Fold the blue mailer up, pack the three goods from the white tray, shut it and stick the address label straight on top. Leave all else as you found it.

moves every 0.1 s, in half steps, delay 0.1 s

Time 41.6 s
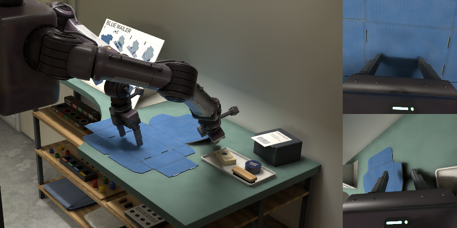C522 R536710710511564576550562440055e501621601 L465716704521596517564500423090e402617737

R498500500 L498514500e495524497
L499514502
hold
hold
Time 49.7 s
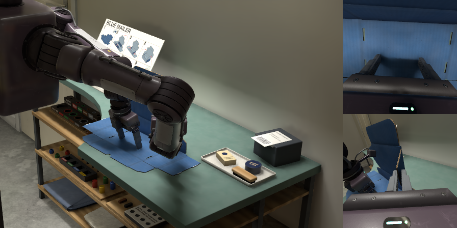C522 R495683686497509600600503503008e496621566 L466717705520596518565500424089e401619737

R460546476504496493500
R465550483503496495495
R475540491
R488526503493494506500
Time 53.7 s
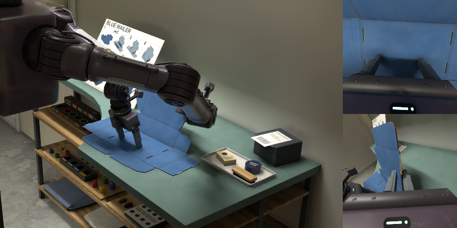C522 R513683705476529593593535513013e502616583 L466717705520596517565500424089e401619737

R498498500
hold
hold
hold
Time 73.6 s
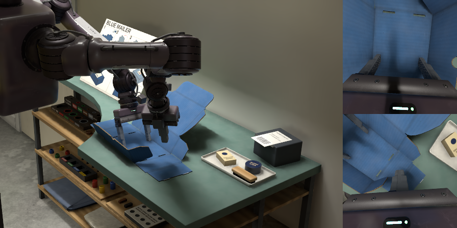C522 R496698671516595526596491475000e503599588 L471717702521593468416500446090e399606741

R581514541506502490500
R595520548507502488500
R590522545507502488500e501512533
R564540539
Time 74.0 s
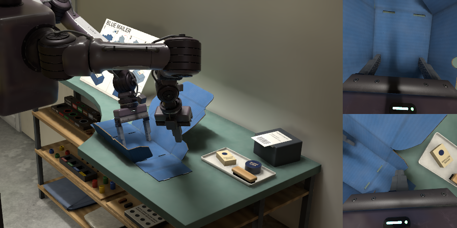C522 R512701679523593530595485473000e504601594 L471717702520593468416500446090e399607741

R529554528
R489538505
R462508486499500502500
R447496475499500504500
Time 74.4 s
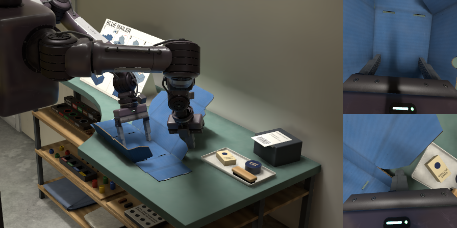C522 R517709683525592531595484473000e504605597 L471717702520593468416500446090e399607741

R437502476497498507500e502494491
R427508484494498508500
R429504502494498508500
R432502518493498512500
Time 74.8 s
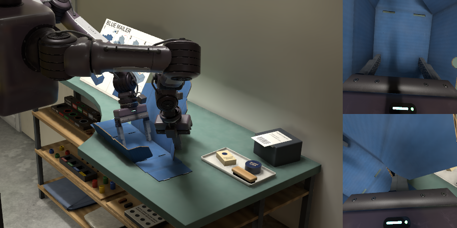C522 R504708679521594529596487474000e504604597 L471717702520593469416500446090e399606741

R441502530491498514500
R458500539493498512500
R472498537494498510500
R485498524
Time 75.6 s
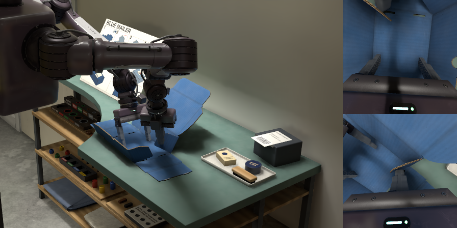C522 R494704684511597523597495476000e503602601 L471717702521593468416500446090e399606741

R504484437499536513540
R501492442497542515540
R503498444497544515538
R519520442495548515500
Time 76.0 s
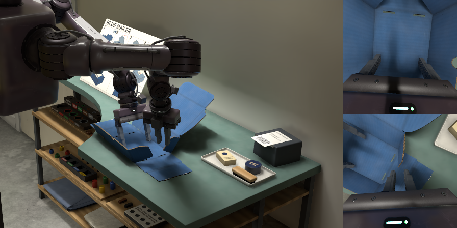C522 R495700670507598520588503452034e503602588 L471717702521593468416500446090e399606741

R537540438491552516500e497514470
R545548436490554517500
R542546441490552517500
R524528462494532510500
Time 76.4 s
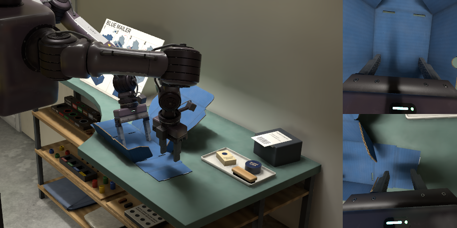C522 R502709656501599512561509421050e503606581 L471717702520593468416500446090e399606741

R507508488
R500500500
hold
hold
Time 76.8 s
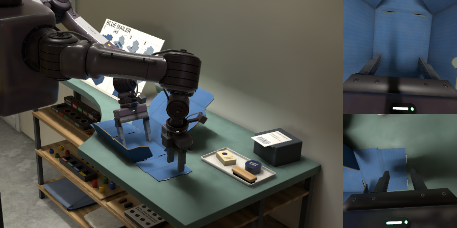C522 R504711653500599511553509416050e502607580 L471717702520593468416500446090e399606741

hold
R494520510500500500518
R488536519
R490532517
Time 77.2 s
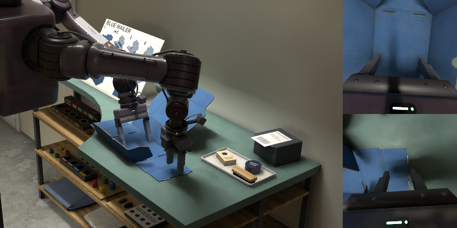C522 R503715655500599511553509416050e503609583 L471717702520593469416500446090e399606741

R493516512
R493506512
R489504515
R490502517
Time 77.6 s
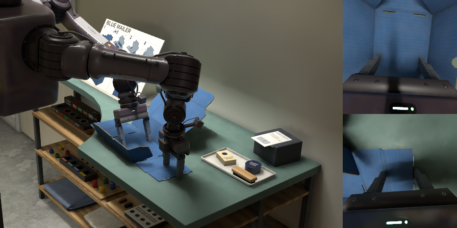C522 R502717657500600510553508416069e503610586 L471717702520593469416500446090e399606741

R489502515 L498518499
R491496514
R491488514e501492504
R489476515
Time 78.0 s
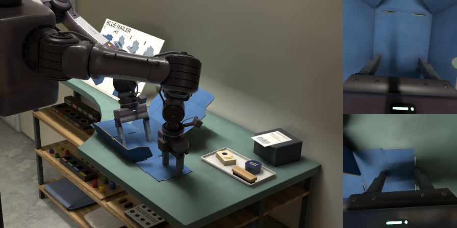C522 R502717657501600509553507416070e503610588 L471717702520593469416500446090e399606741

R488468517
R485464522
R482464527
R479466532
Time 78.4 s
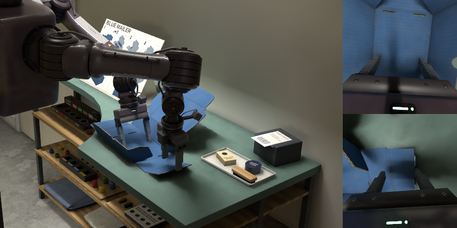C522 R501710659501600509553507416070e503607588 L471717702520593469416500446090e399606741

R477470534
R477476534
R480486529
R497498505
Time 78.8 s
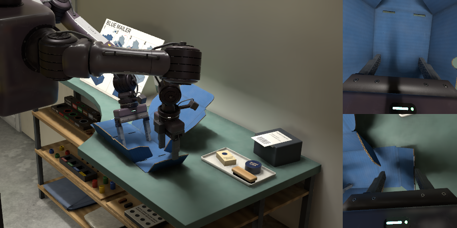C522 R498704663501600508553507416069e504605591 L471717702520593469416500446090e399606741

R515510476
R527536459e497506462
R529552456502500501500
R518536473
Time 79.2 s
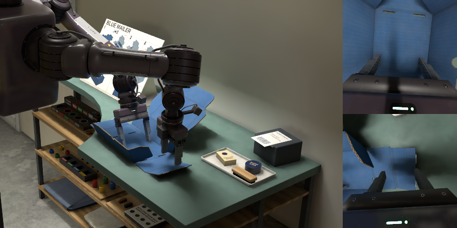C522 R502710657500599510553509416068e503606584 L471717702521593468416500446090e399607741

R504512491
hold
hold
R499518504
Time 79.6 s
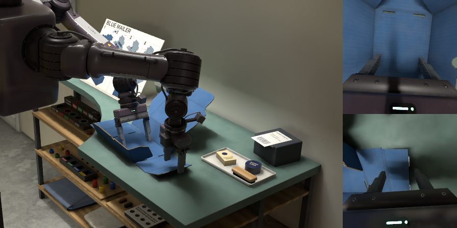C522 R503712655500599511553509416068e503607583 L471717702521593468416500446090e399606741

R496532507
R491524512
R488506517
R488488517
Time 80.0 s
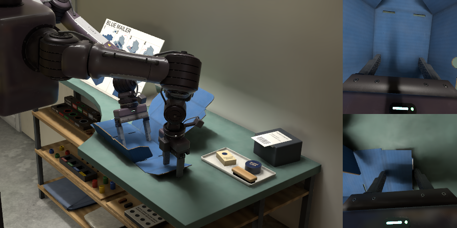C522 R501717658500599511553509416068e503610587 L471717702520593469416500446090e399606741

R489474515
R488466517
R485468522
R480470529
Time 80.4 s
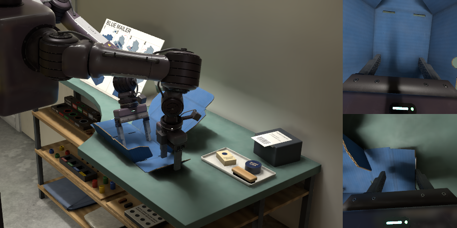C522 R499710661500599510553509416068e503608588 L471717702520593469416500446090e399606741

R476474536
R473484541e501494539
R472494539500500500460e500494543
R485500516500500498460e499500523
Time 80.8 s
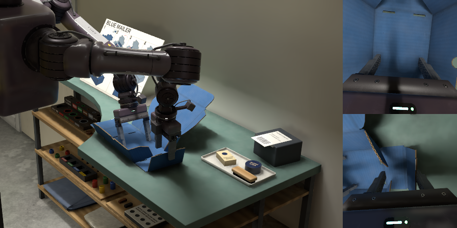C522 R494707669500599510553509416068e504606596 L471717702520593469416500446090e399607741

R499502488498500499460
R504504474498500499500
R506504474497500497460
R504504474497500497462
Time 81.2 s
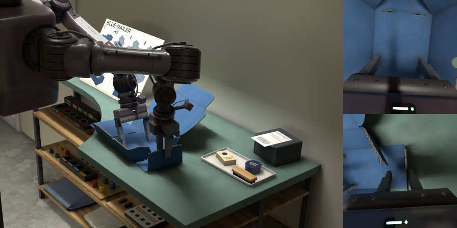C522 R495707665503600508554505416017e504606594 L471717702520593469416500446090e399606741

R503502477497500497500
R501502485
R494496499
R493480504
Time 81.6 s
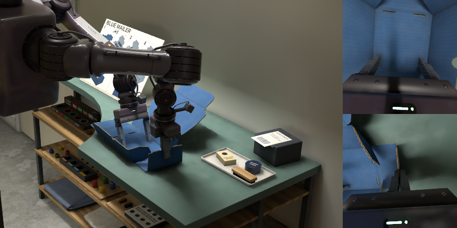C522 R496707662505600507554503416002e504606592 L471717702520593469416500446090e399606741

R488460509
R479446523498500500500
R469440536493500497500e498468552
R461448552488500494500
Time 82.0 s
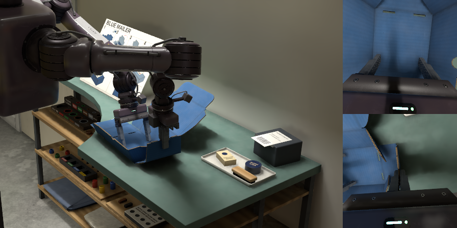C522 R494697666506600504553500415002e504601597 L471717702520593469416500446090e399606741

R454462560486498491500e482468607
R456478557486498491500e469462614
R464492547488500493500e468482594
R471498535493500496500e477512561
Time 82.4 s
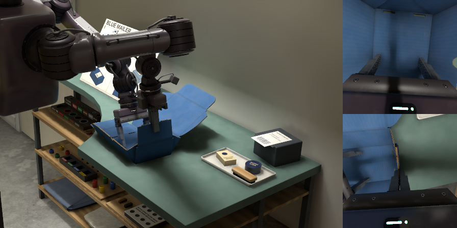C522 R486691678513599492553486416002e498595620 L471717702520593468416500446090e399606741

R477502526495500497500e485530540
R485500514
R494500501
R513498476514500509500e526486436
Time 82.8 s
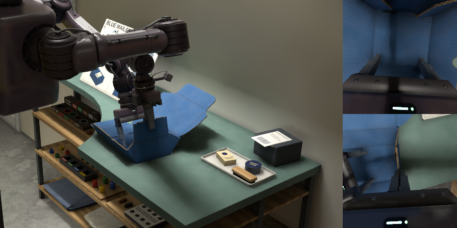C522 R484692681515598489553482417002e497598625 L471717702520593468416500446090e399606741

R530500450527500518528e542470378
R540510435539500526500e539484333
R540518435542500529500e524512318
R531500448534500523500
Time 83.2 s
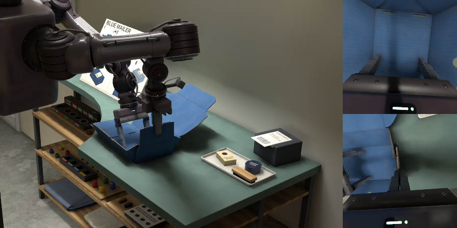C522 R491693669499599514554513416008e503596592 L471717702520593468416500446090e399606741

R522468464522500515500
R519452475517500510500
R517454476512500509500
R510470483508500506500
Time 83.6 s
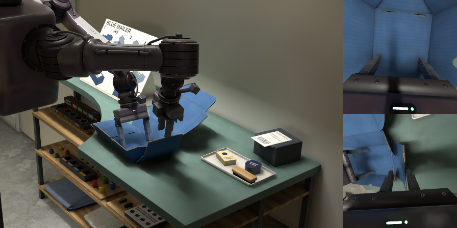C522 R495685662490595529552530420030e500596571 L471717702520593468416500446090e399606741

hold
hold
hold
hold
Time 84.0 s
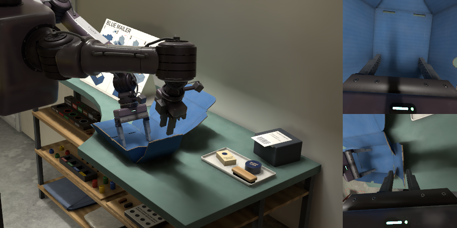C522 R496683662489595530551531420030e499596570 L471717702520593468416500446090e399606741

hold
R499494502500498500540 L494480501502498500460
R494488510501490498500 L491444504502496500460
R480488527508466490500 L481426508502488500460
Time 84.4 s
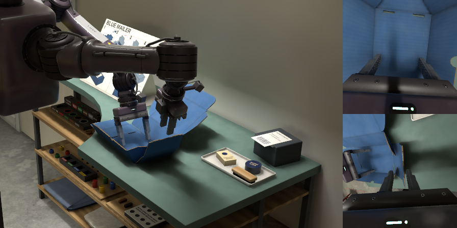C522 R496682663488595530557531424031e500596570 L471709702521593470417501444083e397603743

R464494541512442483500 L462434515502482501500
R458500549512432481500e512486551 L457444520502478501460
R461504552512430481538 L456450522502476501460e451468519
R463512554512430481500 L449458520503474503460e449470518
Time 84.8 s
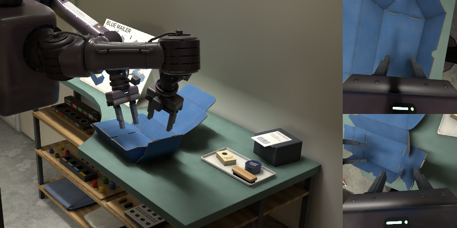C522 R489682673486594532587527459080e502593579 L462698706524594475426501432032e385595748

R463520552514430480500 L438466516505470505467e444478517
R464534549514432480500 L420484510505462505500e436488517
R464542549514434480500 L405496506505454505500
R464548547512436481500 L399502507507450504500
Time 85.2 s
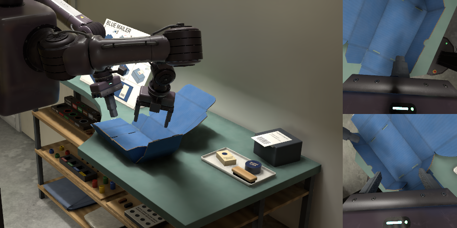C522 R482690684483593533598514512089e503594594 L446694710527595486449502414000e370592752

R466550547512438483500 L401506506508452506500
R468558546511446485500 L412516508505460505500
R472568539507458488500e488528575 L427528511505468505500e450536505
R477578532504476493500e486538565 L450544514503482503500e464542504
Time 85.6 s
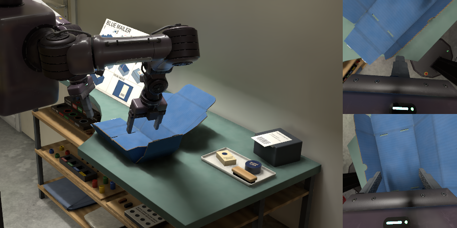C522 R474705696480593532585501552089e502599609 L426699713526597500479505402000e357596754

R483582522e487548550 L471554515e472542504
R492564510 L488548511e488534501
R498538500 L499532502e498528500
R499524496 L501520498
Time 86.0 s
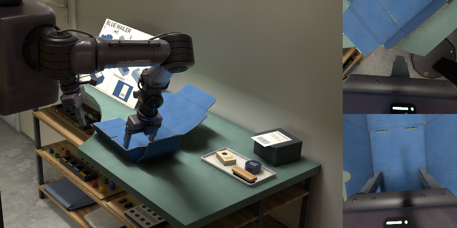C522 R473717698480593531584500554089e500607617 L423707715525597500480505402000e353604755

R499516496 L504512499
R499518496
hold
hold
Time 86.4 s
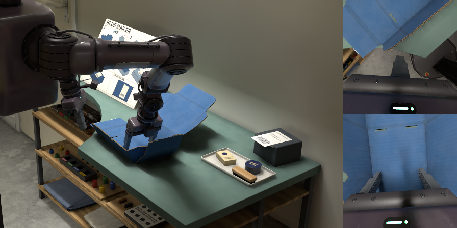C522 R473717699480592532584500554089e500608617 L424709715525597500480505402000e354605755

hold
L524498513
L547496526
L554494531499500502500
L556494528
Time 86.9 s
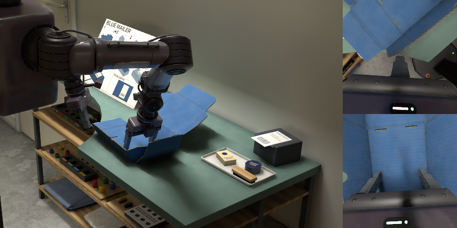C522 R473717699480592532584500554089e500608617 L430709718525597500480505402000e359605755

L559496517e552496496
L564500502e564496493
L561500482
L554498467
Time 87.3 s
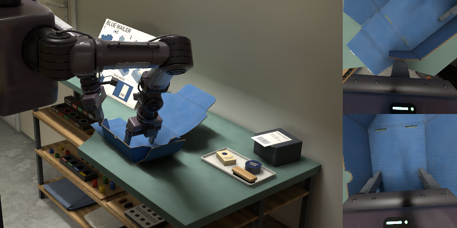C522 R473717699480592532584500554089e500608617 L443708721524597500480504402000e372604753

L536500459
L522500462
L511500475
L503494495
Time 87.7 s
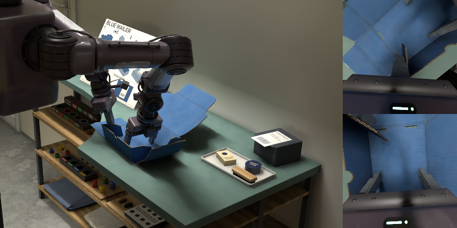C522 R473717699480592532584500554089e500608617 L450708713524597500480505402000e380606751

L490474529
L482454557e454468515
L497460568501498496500e463470510
L520474567504498493500
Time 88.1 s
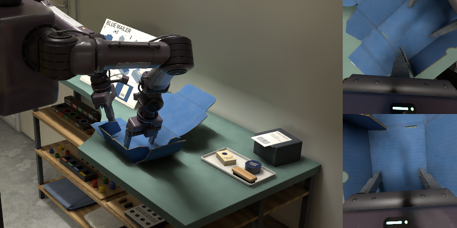C522 R473717699480592532584500554089e500608617 L449702721525597500480505402000e372601753

L534480566506500492500
L532484560505500495500
L519490537
L505496513501498498500
